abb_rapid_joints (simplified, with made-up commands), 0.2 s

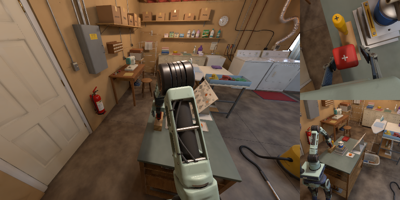R joints -7 37 -9 98 -2 27 20, 631 -27 142, 31 -10 -94, -32 -95 0, 78. Torso joints 446. Base. Camera 8 124 741, 82 -10 -56, -12 -99 0
MoveAbsJ [-6.9,37.0,-8.9,98.4,-1.5,26.8,20.4], v10, fine, tool0;
g_MoveTo 77.7;
Set_torso [446.2];
Set_base [0.0,0.0,0.0];

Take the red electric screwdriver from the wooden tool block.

MoveAbsJ [-6.9,37.0,-8.9,98.2,-1.5,26.9,20.4], v10, fine, tool0;
Set_base [-0.2,-0.2,0.0];
